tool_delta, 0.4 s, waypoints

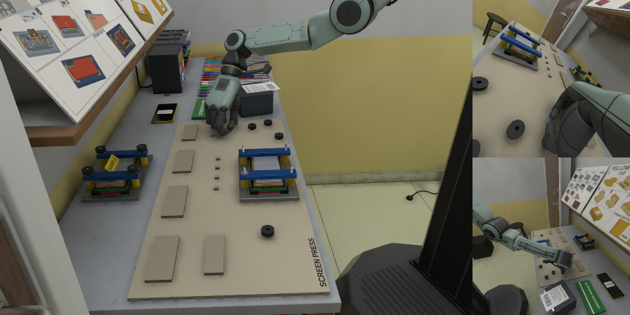R -45 497 1009, -1 100 -1, -49 -2 -87, 3, tips 22 39 129, 24 69 131, 8 53 83, -13 49 74. Base. Camera 504, -2 50 87, 100 3 0

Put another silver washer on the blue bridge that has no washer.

R501501496500500500497t500503499i500497499m500500498r500501498 B500500500
